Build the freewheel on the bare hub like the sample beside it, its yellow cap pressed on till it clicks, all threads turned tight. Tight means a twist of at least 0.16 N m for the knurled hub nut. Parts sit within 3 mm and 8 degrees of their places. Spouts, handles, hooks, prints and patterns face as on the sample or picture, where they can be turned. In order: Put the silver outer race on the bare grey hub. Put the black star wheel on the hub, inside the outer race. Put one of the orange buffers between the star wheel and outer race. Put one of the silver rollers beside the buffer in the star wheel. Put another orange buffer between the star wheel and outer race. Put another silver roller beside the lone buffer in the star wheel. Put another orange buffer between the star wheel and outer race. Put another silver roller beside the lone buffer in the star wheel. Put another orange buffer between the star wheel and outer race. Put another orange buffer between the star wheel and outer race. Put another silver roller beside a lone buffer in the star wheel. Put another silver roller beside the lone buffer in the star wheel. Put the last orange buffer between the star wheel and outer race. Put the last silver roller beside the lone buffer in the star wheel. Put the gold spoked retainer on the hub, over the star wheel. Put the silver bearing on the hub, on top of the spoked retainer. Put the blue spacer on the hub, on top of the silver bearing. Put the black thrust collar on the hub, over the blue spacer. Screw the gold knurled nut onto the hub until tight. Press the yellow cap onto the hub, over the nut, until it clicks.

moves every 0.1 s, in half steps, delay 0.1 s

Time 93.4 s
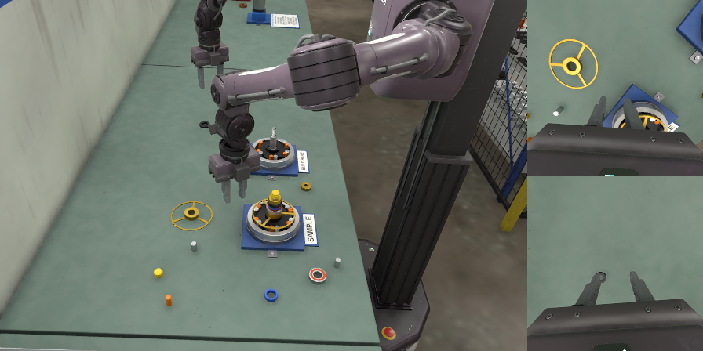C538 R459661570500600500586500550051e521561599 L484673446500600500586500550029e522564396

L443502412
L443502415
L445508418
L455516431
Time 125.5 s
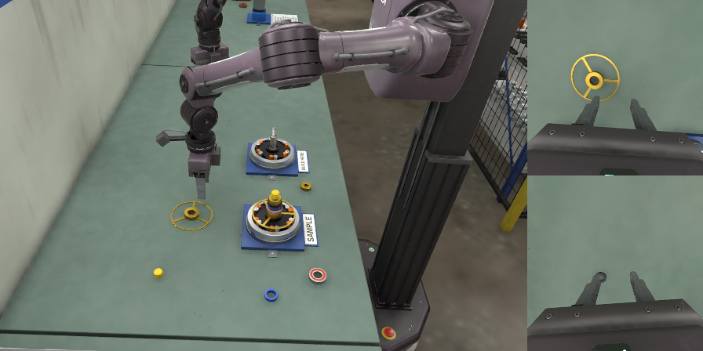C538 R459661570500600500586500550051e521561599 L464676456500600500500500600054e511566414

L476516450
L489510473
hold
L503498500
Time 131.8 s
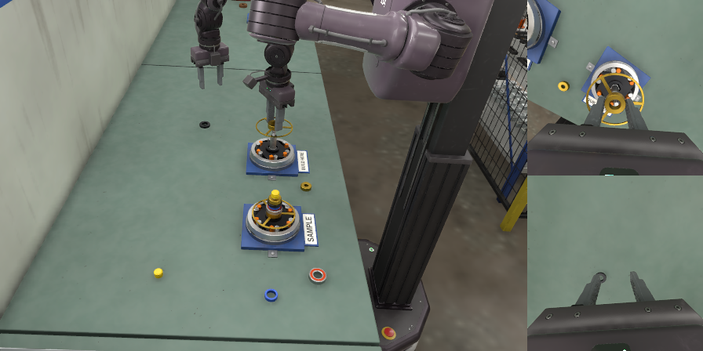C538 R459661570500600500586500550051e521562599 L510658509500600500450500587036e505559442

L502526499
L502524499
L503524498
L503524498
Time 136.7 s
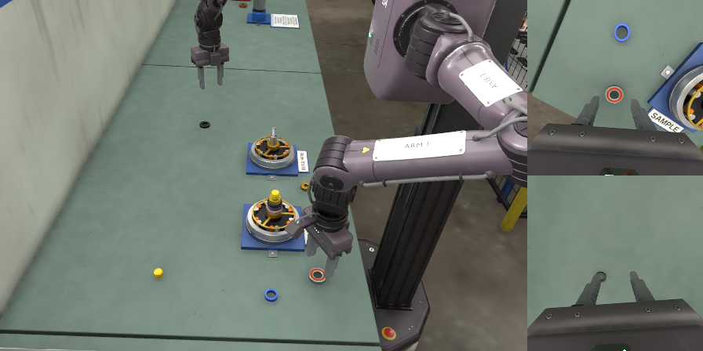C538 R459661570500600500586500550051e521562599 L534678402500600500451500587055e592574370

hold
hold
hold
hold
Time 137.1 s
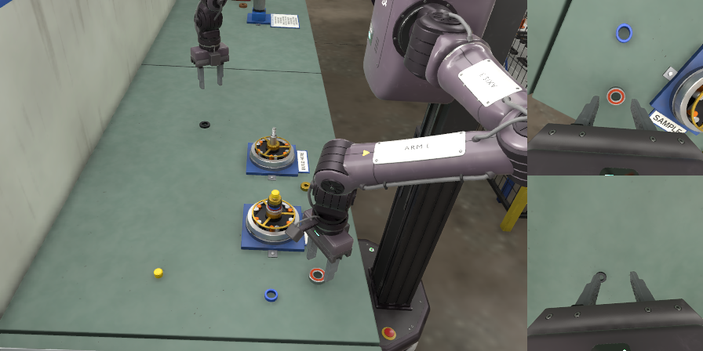C538 R459661570500600500586500550051e521562599 L534679402500600500451500587055e592574370

L501498504
hold
L501498504
hold
hold
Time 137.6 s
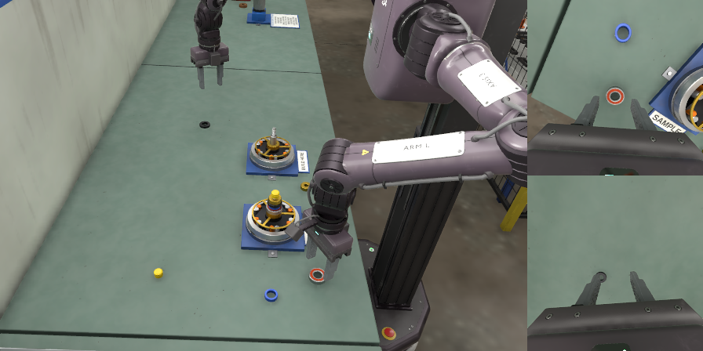C538 R459661570500600500586500550051e521562599 L534679402500600500451500587055e591574370

L503516500
L503536500
L503540500e458492495
L501534502e458490495
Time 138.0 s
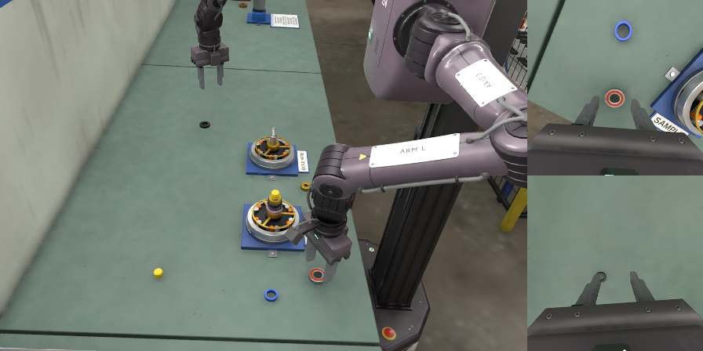C538 R459661570500600500586500550051e521562599 L534684402500600500451500587055e586573370

L502520503
hold
L503498500
L503498500498498501460
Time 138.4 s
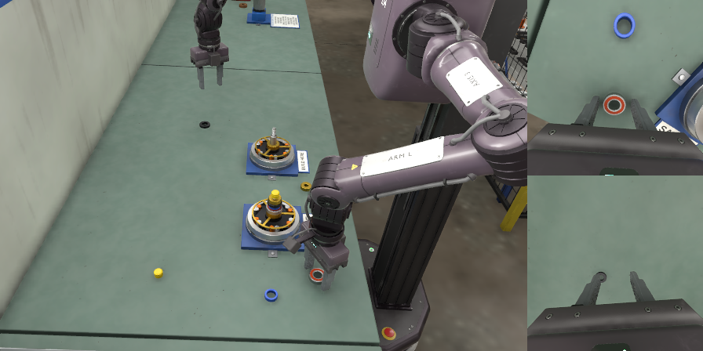C538 R459661570501600500586500550051e521562599 L534688402500600500451500587055e584572369

L503498500500498500460
L501498502500500500460
L500498500500500500460
L501498502500500500461
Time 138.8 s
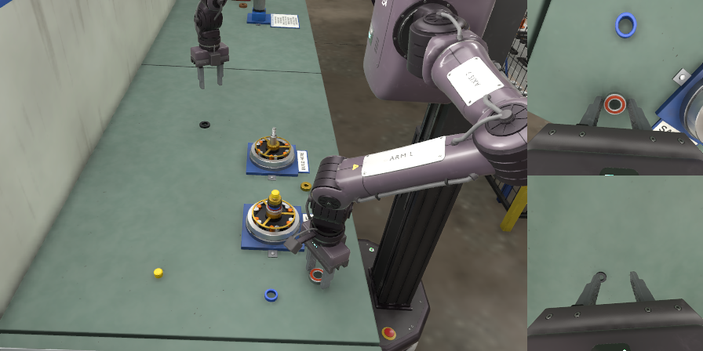C538 R459661570500600500586500550051e521562599 L534687402500600500451500587038e584572369

hold
L502494503
L502474506
L500450513
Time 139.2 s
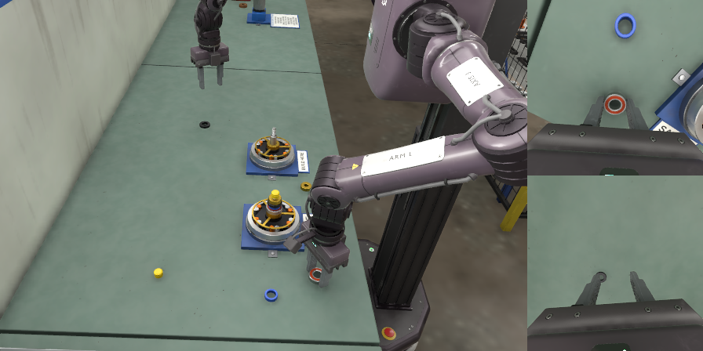C538 R459661570501600500586500550051e521562599 L534686403500600500450500587038e585572370

L493436536
L489434560
L484446579
L480460590
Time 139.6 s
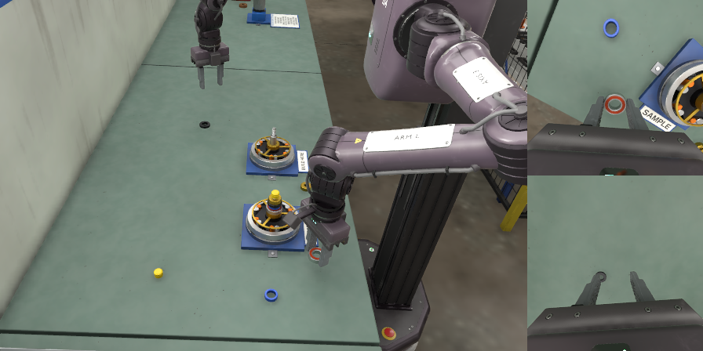C538 R459660570500600500586500550051e521562599 L533675410500600500450500587038e585572370

L478472594
L479478596e376504517
L480480597e368498530
L480480597
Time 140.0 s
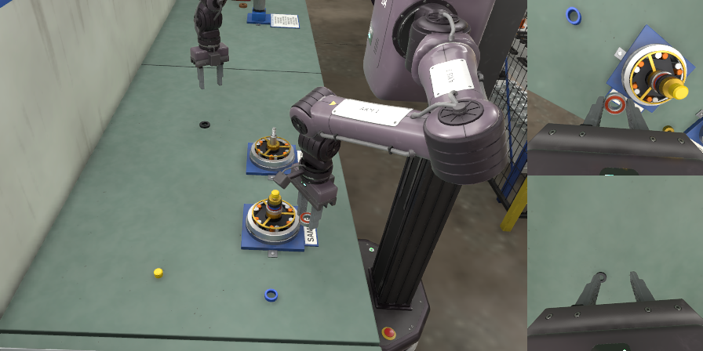C538 R459661570501600500586500550051e521562599 L527668432500600500451500587038e556573373

L482480599
L480480600e375486574
Re498502497 L480480600e382466586
L479478596e396460598
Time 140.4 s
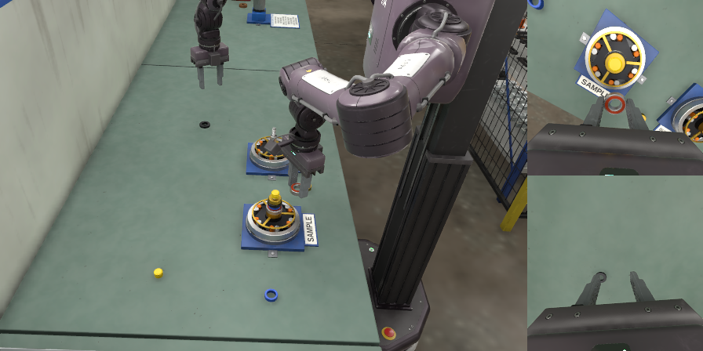C538 R459661570500600500586500550051e521562599 L523664451500600500451500587038e536572383

L479478596e413460600
L480480597e429466600
L481480595e443476599
L481478595e455472597
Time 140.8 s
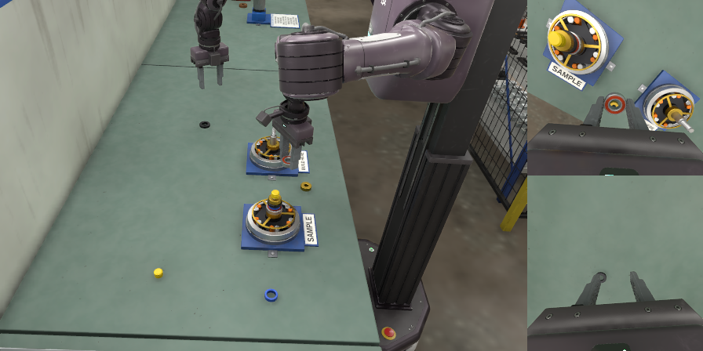C538 R459661570501600500586500550051e521562599 L518659475500600499450500587038e513562410

L479478596e464466600
L481482595e473478598
L481486595
L480492587
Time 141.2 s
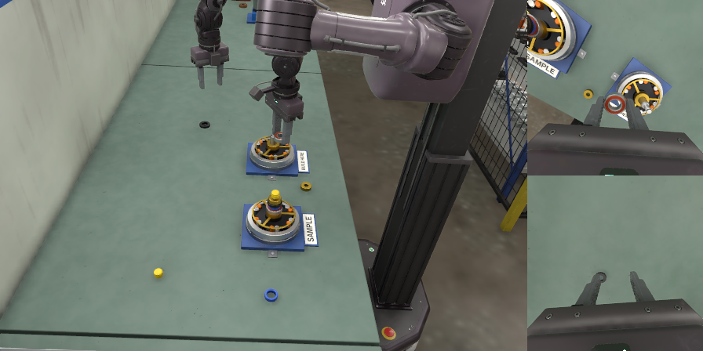C538 R459661570500600500586500550051e521562599 L513656494500600499450501587038e508557427

L487506564
L493518539
L497514515
hold
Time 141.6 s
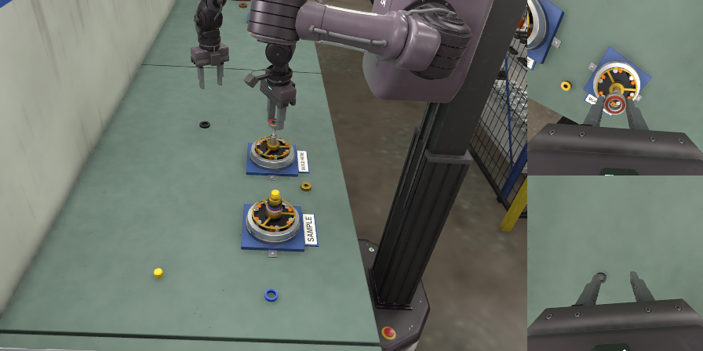C538 R459661571500600500586500550051e521562599 L510657509500600500451500587038e505559441

hold
hold
hold
hold
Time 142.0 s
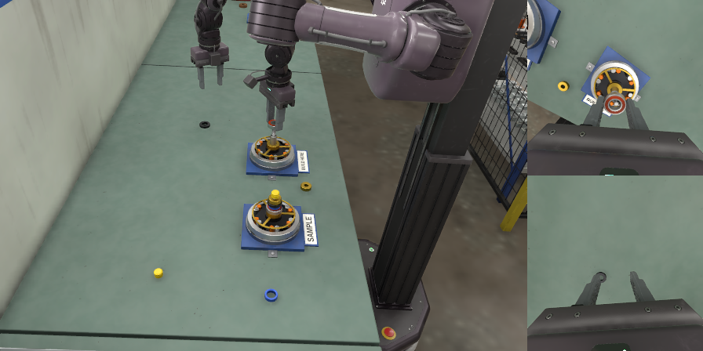C538 R459661570500600500586500550051e521562599 L510657509500600500450500587038e505560442

L502498496
L503500495
L503500495
hold
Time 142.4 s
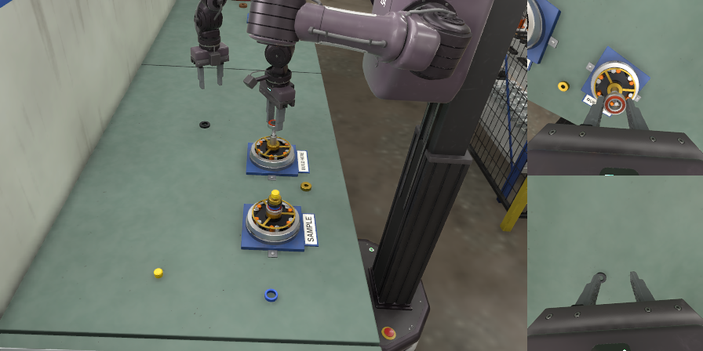C538 R459661570500600500586500550051e521562599 L510658509500600500450500587038e505560441

hold
hold
L502500499
L500504500
L500512500
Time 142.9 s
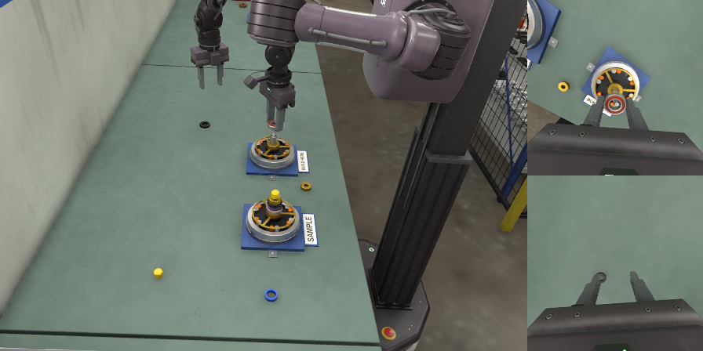C538 R459661570500600500586500550051e521562599 L510658509500600500450500587038e505560441

L502518499
L503520498
L502520496
L500520497
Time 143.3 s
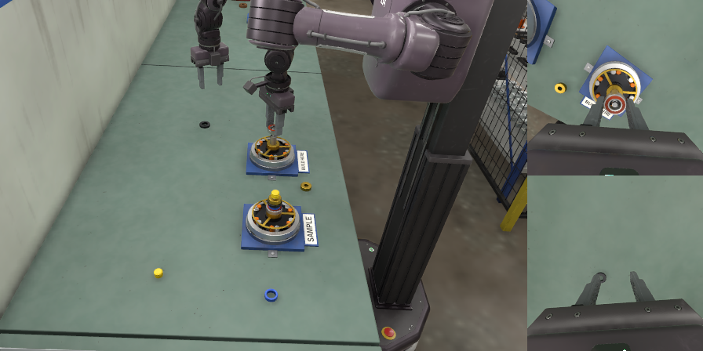C538 R459661570500600500586500550051e521562599 L510662509500600500450500587038e505562442

L502522499
L502522499
L503520498
L502522499
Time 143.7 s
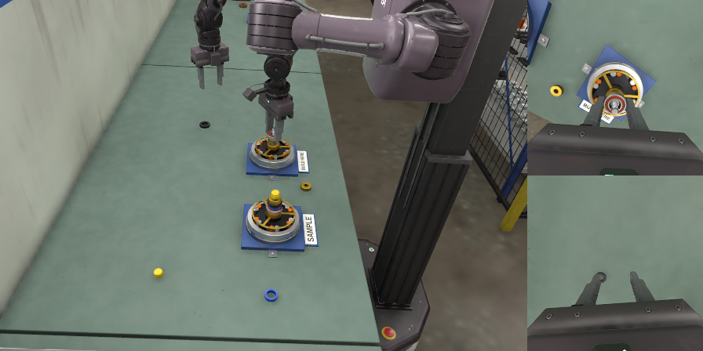C538 R459661570500600500586500550051e521562599 L510667509500600500451500587038e505565443

L502522499
L502524499
L502524499
L502524499
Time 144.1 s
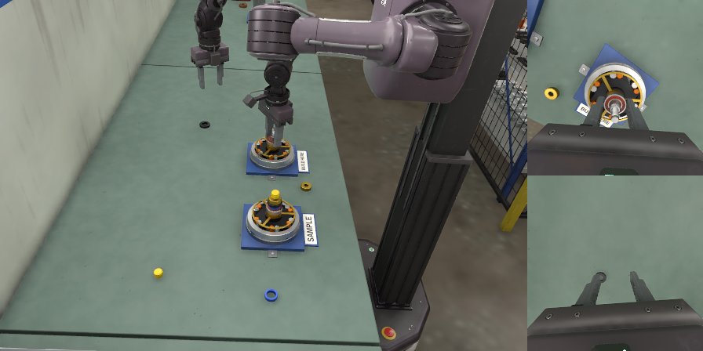C538 R459661570500600500586500550051e521562599 L510672509500600500450500587038e504568444

L502526499e499508508
L500528497e497510510
hold
hold
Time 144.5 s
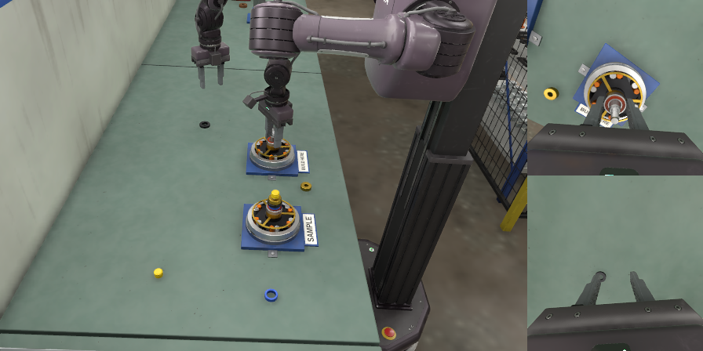C538 R459660570500600500586500550051e521562599 L510672509500600500450500587038e504567445

hold
L500514497
L500504497
L502500499
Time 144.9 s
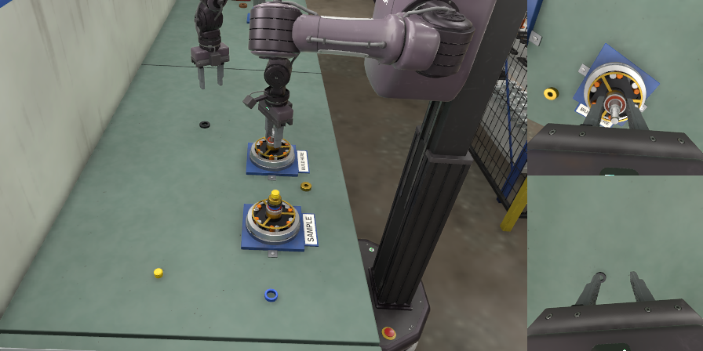C538 R459661570501600500586500550051e521562599 L510672509500600500451500587038e504567444

L502498499500500500513
hold
hold
hold
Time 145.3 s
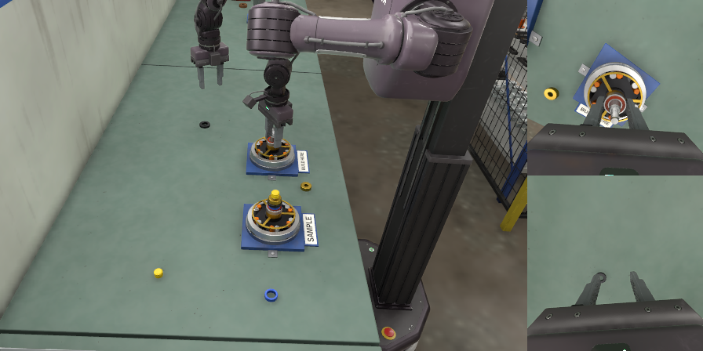C538 R459661570500600500586500550051e521562599 L510672509500600500450500587042e504567445

hold
hold
L502494496
L501472492
L496450482501500502493
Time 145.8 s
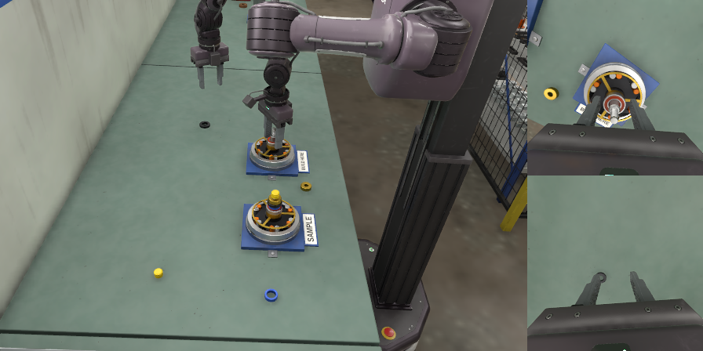C538 R459661570500600500586500550051e521561599 L509671509500600500451500587051e504567444

L487448454
L475458423
L467480406
L466500402e522484421
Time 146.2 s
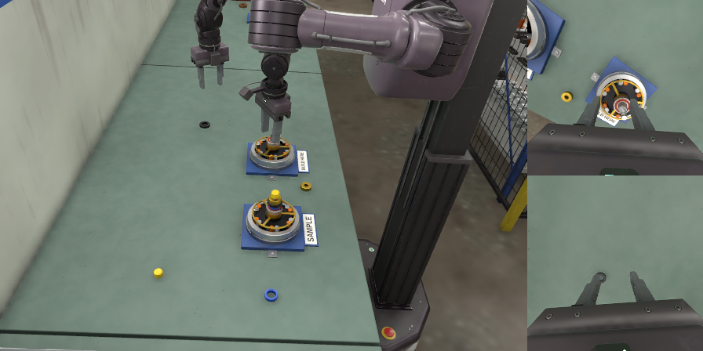C538 R459661571500600499586500550051e521561599 L506661500499600500450499587045e506560433

L466512402
L464514403
L466514402
L466514402
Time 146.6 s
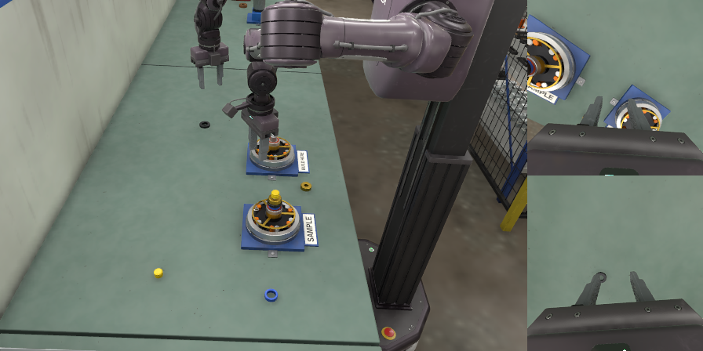C538 R459661570501600500586500550051e521562599 L497663476500600500451499587044e514559410

L466514402
L464516401e533500451
L466514402
L471514403e537514453
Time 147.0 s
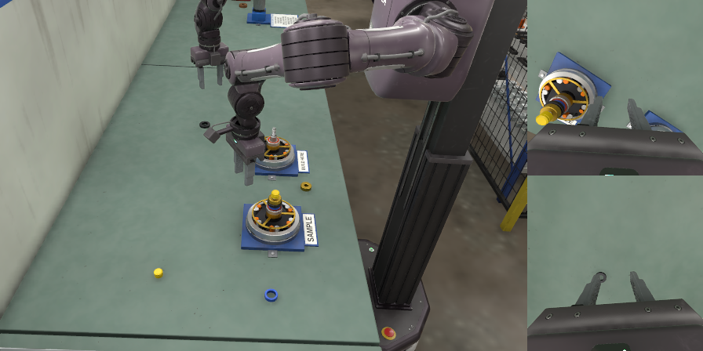C538 R459660570500600500586500550051e521561599 L489667454500600500451499587044e522559397

L487516400e546534446
L506516398e555538444
L526516400e562524446
L539514405e572526446
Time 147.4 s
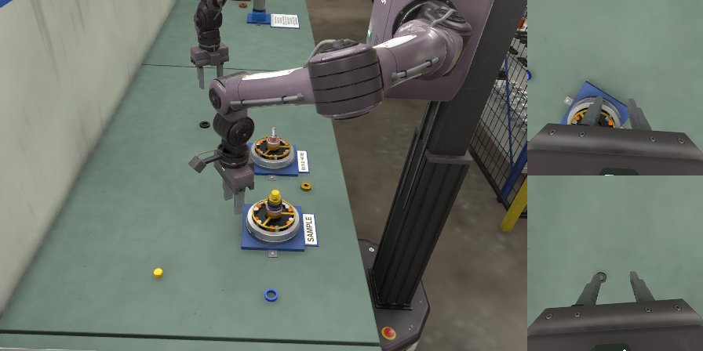C538 R459661570500600500586500550051e521561599 L486670435500600500451500587044e531564387

L548514409
L552516408
L550514412
L550514412
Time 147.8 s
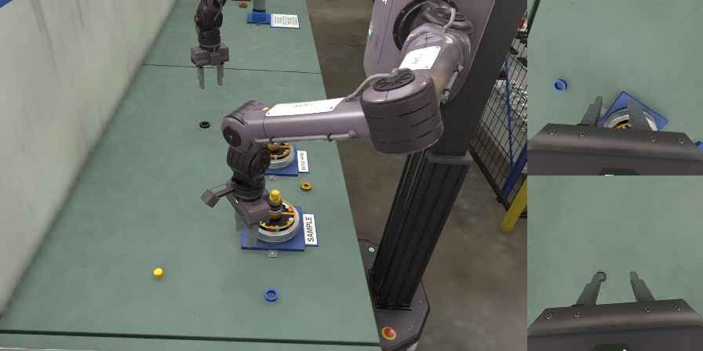C538 R459661570500600500586500550051e521561599 L495673414500600500451499587044e549568376

L549514410499500498500
L547514414
L537514435
L526512456
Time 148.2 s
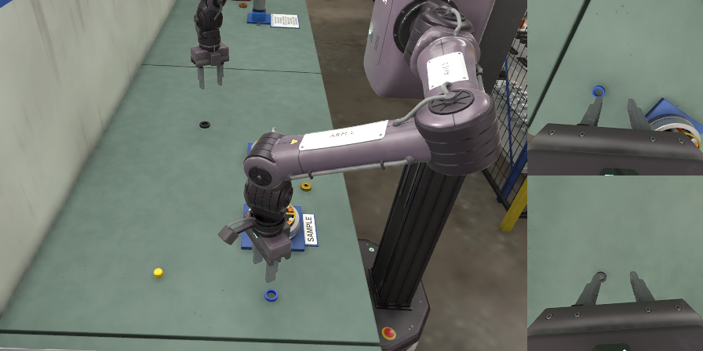C538 R459661570500600500586500550051e521561599 L506677394500600500451500587044e566570371

L514506479
hold
hold
hold
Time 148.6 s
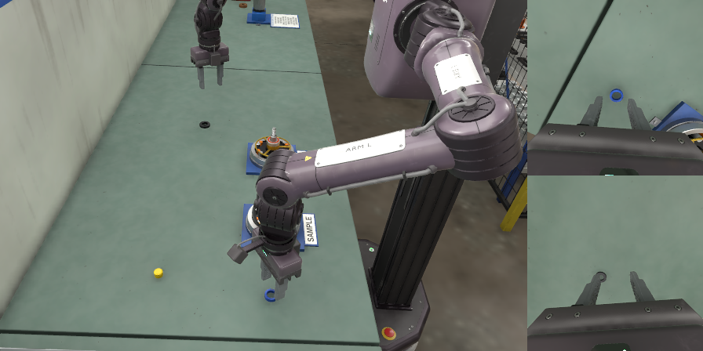C538 R459661570500600500586500550051e521561599 L509679388500600500451500587044e570571370

hold
hold
L502498503
L501496504
hold
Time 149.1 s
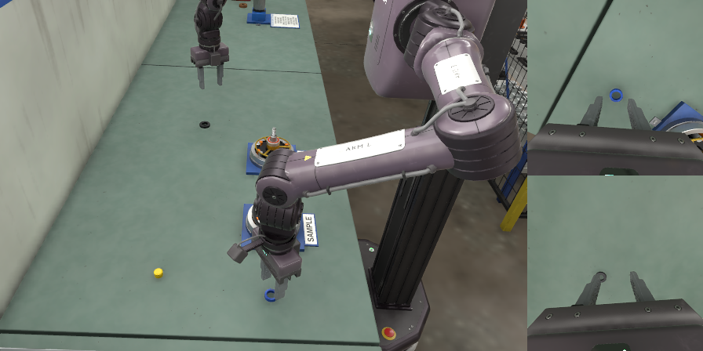C538 R459661570500600500586500550051e521561599 L509679388500600500451500587044e570571370

hold
hold
L502518503e491514502
L501536504
L500538503
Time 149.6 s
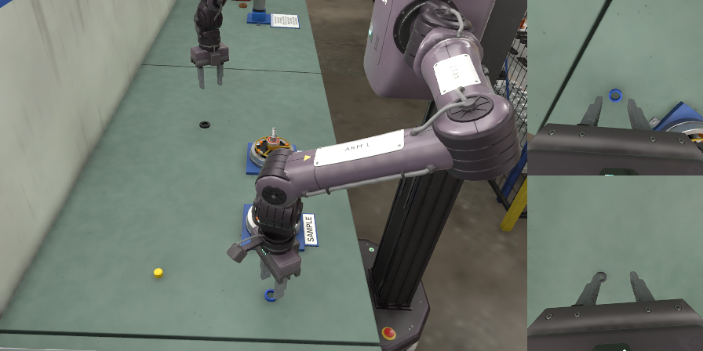C538 R459661570500600500586500550051e521562599 L509680389500600500451500587044e570572370

L500532503
L504520502
hold
hold
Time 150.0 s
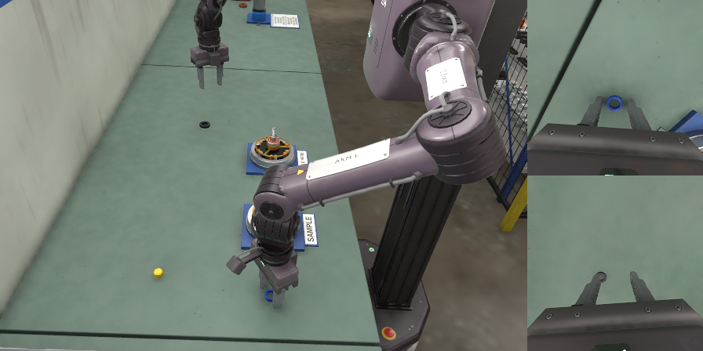C538 R459661570501600500586500550051e521562599 L509688389500600500451500587044e566573371

L502498503498500501460
L501498502498500501460
L501498502500500500460
hold
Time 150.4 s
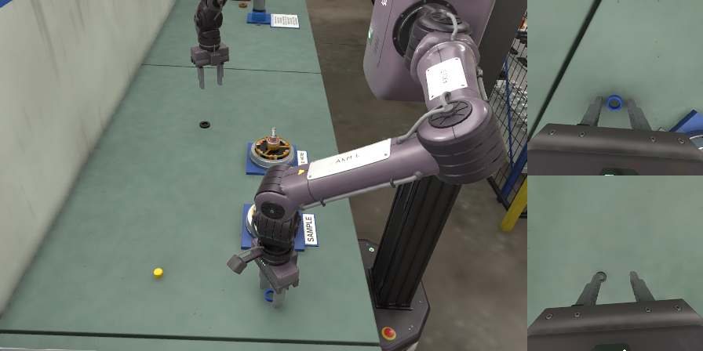C538 R459661570500600500586500550051e521562599 L509687389500600499451500587044e566573371

L501498502500500500468
hold
R503500500 L502494503
R500508490 L500474510
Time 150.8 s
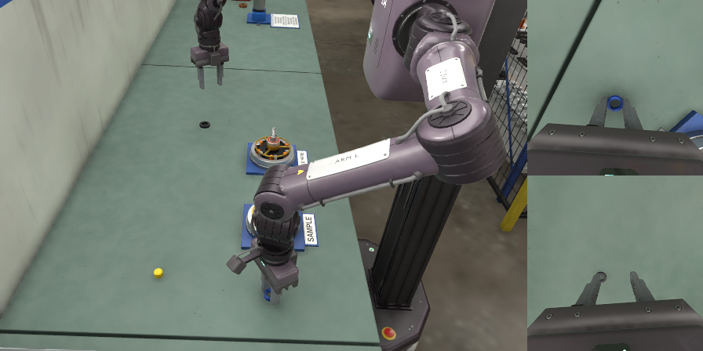C538 R459661570500600500586500550051e521562599 L509687389500600500451500587026e566573371

R496520475 L496452521
R495536461 L488446546
R491550451 L480448572
R489558447 L474458587
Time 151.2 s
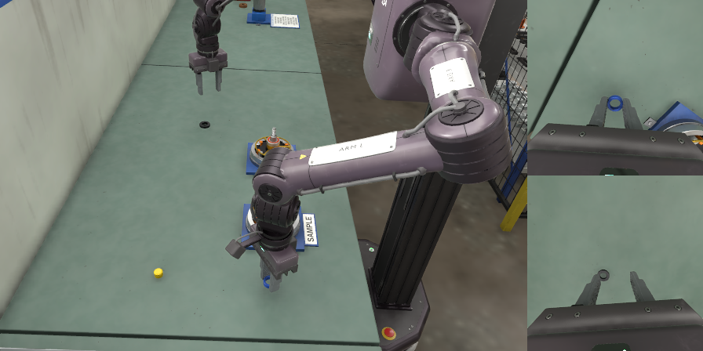C538 R458665565501600500586500550051e518565595 L507679394500600500450500587026e567572370

R490554452 L472470594
R494542464 L475476597
R498530478 L475478597
R501516492 L475478597
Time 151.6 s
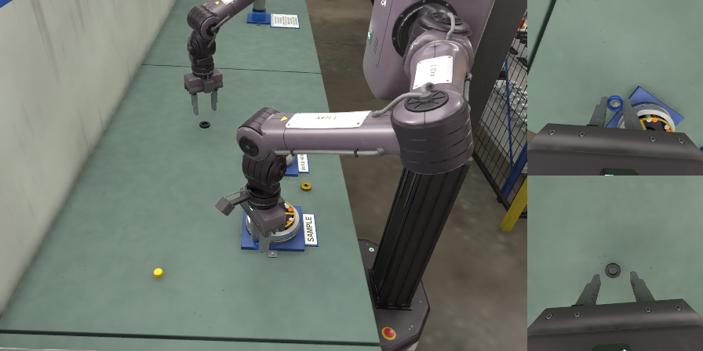C538 R455677554501600500586499550051e514572586 L501672414500600499451501587026e554571374

L477478597
L482478599
L491478599e426494548
R503498500e497502492 L503478600e431490552
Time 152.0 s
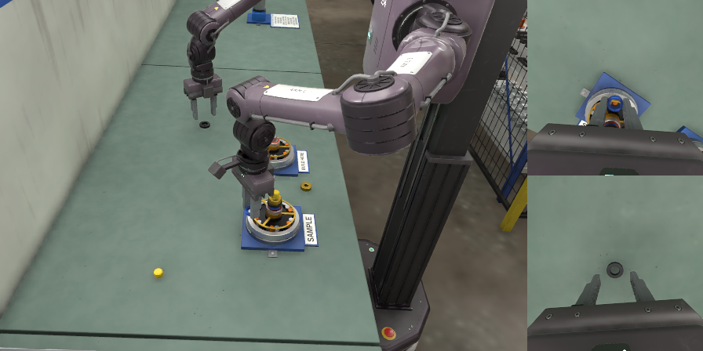C538 R455679553501600500586500550051e513574585 L496668435500600499450500587026e538571382

Re495500491 L513478600
L519478598e439486558
L521478598e440476566
L524480598e442470574
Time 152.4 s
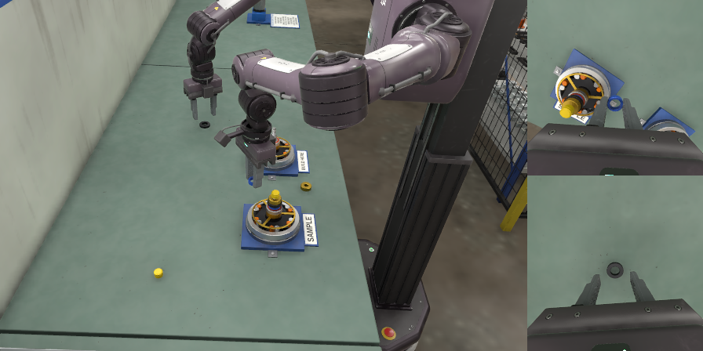C538 R455679553500600500586500550051e513573584 L498663457500600500451500587026e524568394

L526480597e447470581
L525480595e453482583
L523478597e458480589
L523478597e465472591
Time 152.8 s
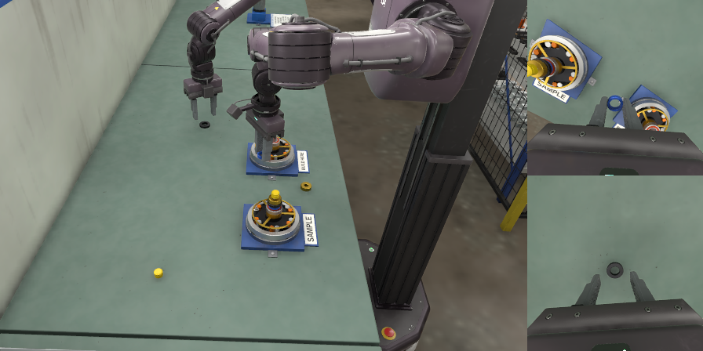C538 R455679553500600500586500550051e513573584 L503659480500600499451501587026e511561416

L523480597e474464600
L523486594e482472599
L522492589e487490590
L518506565
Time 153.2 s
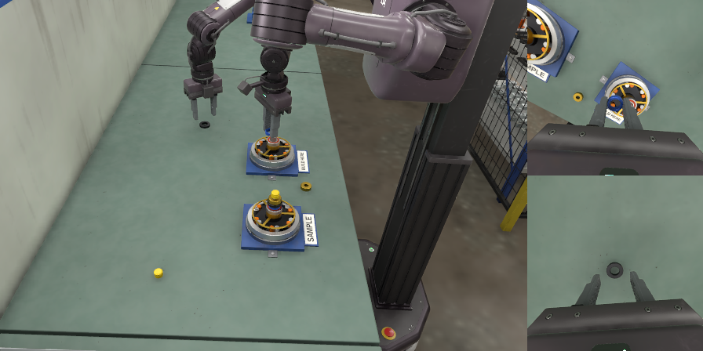C538 R455679553501600500586500550051e513573584 L507655499500600499450501587026e507556433

L513518538
L505512516
hold
hold
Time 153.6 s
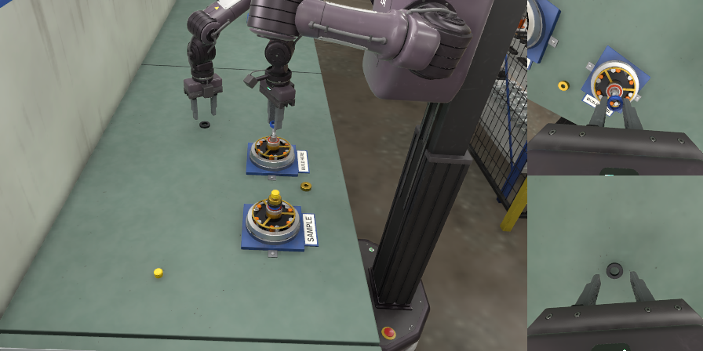C538 R455679553500600500586500550051e513573584 L510658510500600499451501587026e505558443

L503500498
hold
hold
R503498500 L502500496
L501500494
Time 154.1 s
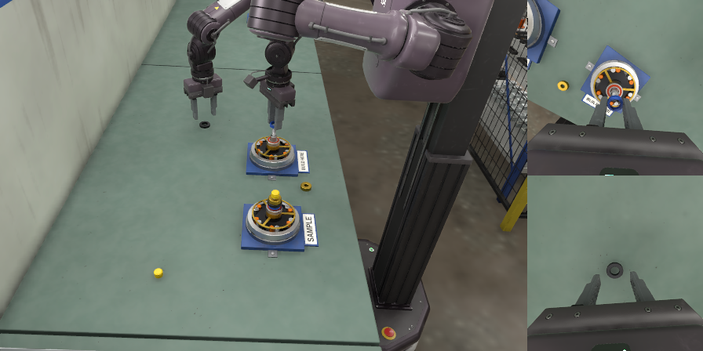C538 R455679553500600500586500550051e513573584 L510658510500600500451500587026e505558443

R503498500
hold
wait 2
L503500498
L503504498498500501500
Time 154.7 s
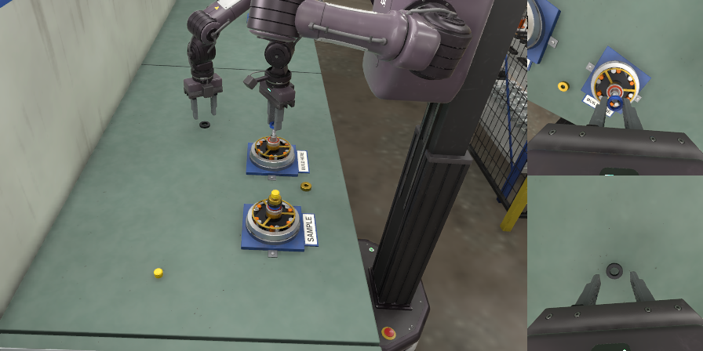C538 R455679553500600500586500550051e513573585 L510658509500600500451500587026e505558443

L503514498
L502520499
L502522499
L500524497
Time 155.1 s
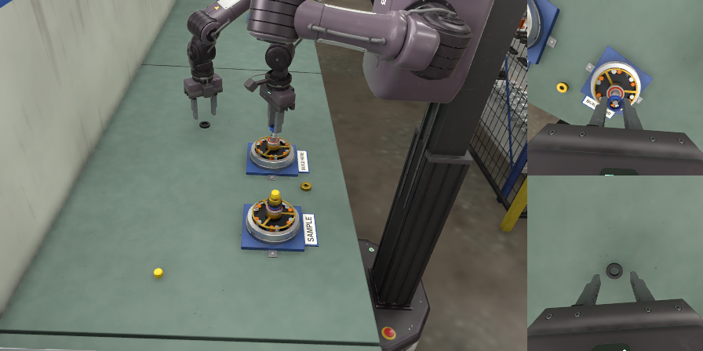C538 R455679553500600500586500550051e513573585 L510661509500600499451501587026e505559444

L503524498
L503524498
L502522499
L502520499
